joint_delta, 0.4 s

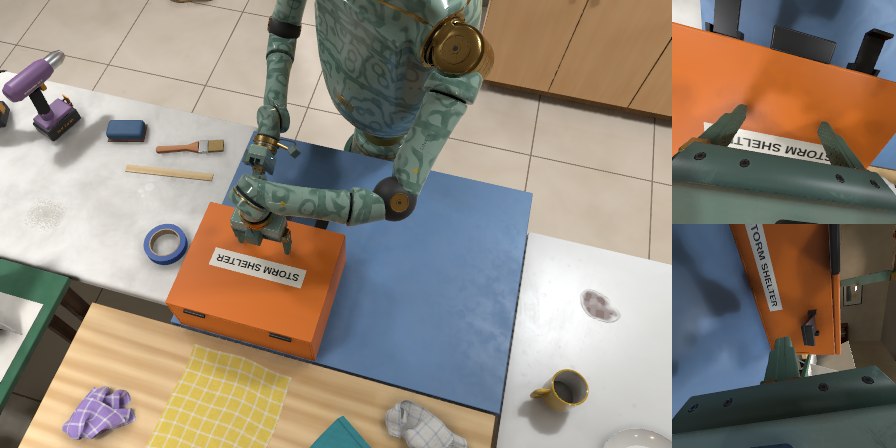R joints 8 20 -47 98 -14 -24 -44, 450 -17 76, 78 52 -34, 29 19 94, 0. L joints 57 20 -51 78 96 -129 -59, 525 155 162, 0 0 -100, -56 83 0, 100. Torso joints 411. Base. Camera 774 737 1368, -29 -37 -88, -76 65 -2

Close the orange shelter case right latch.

R535482488471518491499500 L489495502488476519478500 B500500500
